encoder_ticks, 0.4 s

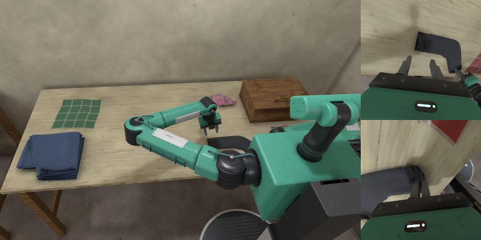R joints 63 38 -98 131 -126 85 -29, 355 -103 15, 5 3 -100, -81 -58 -6, 5. L joints 83 56 -93 124 -94 73 -110, 468 196 141, 1 -21 -98, 5 -98 21, 50. Torso joints 632. Base. Camera -359 505 1169, 67 -11 -74, -13 -99 3
2761,2478,935,3536,617,3010,1713,5,2996,2690,986,3455,980,2880,793,50,632,0,0,2048

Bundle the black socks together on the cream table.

2775,2470,948,3535,648,3027,1713,4,2997,2691,986,3457,981,2880,794,50,631,0,0,2048
